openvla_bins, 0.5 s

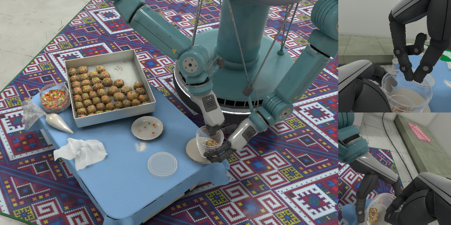R 119 47 1000, -1 53 85, 40 78 -48, 0, tips 15 41 124, 17 52 125, 6 44 68. L 129 97 1039, -74 28 62, 30 -68 67, 67, tips 15 -5 124, 21 -89 125, 4 -87 126. Camera 851, 2 -70 -72

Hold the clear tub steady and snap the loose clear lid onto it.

76 142 111 109 150 157 1 127 127 128 128 128 128 128 128 128 128 128 128 128 128 128 142 128 131 128 129 126 128 128 126 128
